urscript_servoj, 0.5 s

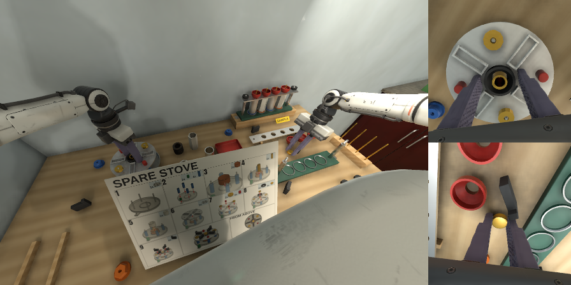R joints 86 82 -112 74 -64 70 -110, 371 -529 842, -2 31 -95, -100 -7 0, 23. L joints 93 15 -110 59 102 -75 -11, 586 130 898, 0 0 -100, -79 -61 0, 59. Torso joints 400. Base. Head -24 49. Camera 141 -32 1367, 60 -27 -75, -41 -91 0
servoj([1.4940, 1.4336, -1.9466, 1.2973, -1.1240, 1.2252, -1.9253]) # right
rq_move(209) # right
servoj([1.6154, 0.2699, -1.9226, 1.0235, 1.7868, -1.3048, -0.1929]) # left
rq_move(137) # left
set_torso([0.400])
set_base([0.000, 0.000, 0.0000])
set_head([-0.4184, 0.8492])

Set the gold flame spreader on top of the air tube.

servoj([1.6226, 1.5112, -1.8268, 1.3937, -1.2175, 1.4385, -1.8072]) # right
rq_move(255) # right
servoj([1.7193, 0.4152, -1.8839, 1.2007, 1.7939, -1.3731, -0.2476]) # left
set_torso([0.402])
set_base([0.000, 0.000, -0.0001])
